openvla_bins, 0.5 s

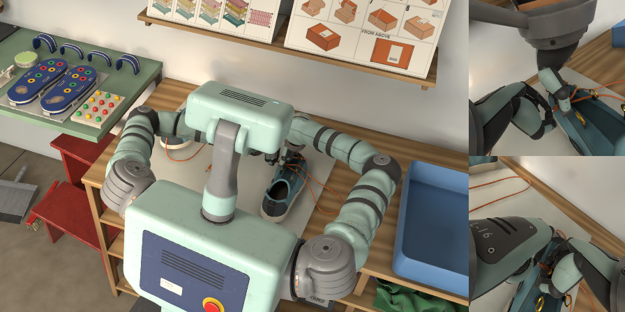R 150 28 1474, -34 81 47, 40 -33 86, 6, tips 14 26 90, 15 52 92, 6 37 62. L 132 17 1481, 30 72 62, -40 69 -60, 0, tips 14 -32 90, 16 -43 92, 6 -37 53. Base. Camera 1123, 5 -72 -70

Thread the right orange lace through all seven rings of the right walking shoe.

128 128 128 128 128 128 1 129 132 128 129 122 128 128 128 128 128 128 128 128 128 128 0 128 128 128 128 128 128 128 128 128 128 128 128
